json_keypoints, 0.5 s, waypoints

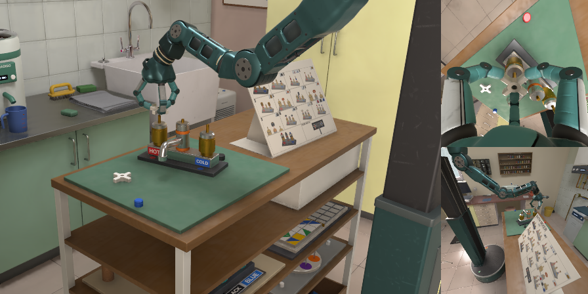R 670 33 156, 6 -3 -100, -85 -53 -4, 41, tips 0 -28 137, 24 14 136, -27 15 137. Base. Camera -417 900 568, 65 -68 -35, -71 -70 4
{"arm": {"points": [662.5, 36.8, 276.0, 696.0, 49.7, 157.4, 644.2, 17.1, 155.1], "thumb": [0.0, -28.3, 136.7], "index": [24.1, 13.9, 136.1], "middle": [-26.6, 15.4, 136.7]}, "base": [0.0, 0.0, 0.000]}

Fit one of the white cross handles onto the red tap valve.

{"arm": {"points": [661.1, 37.5, 252.3, 689.4, 46.0, 133.7, 650.2, 21.3, 131.7], "thumb": [0.0, -10.4, 125.6], "index": [-0.8, 2.0, 119.0], "middle": [0.5, -1.7, 114.7]}}
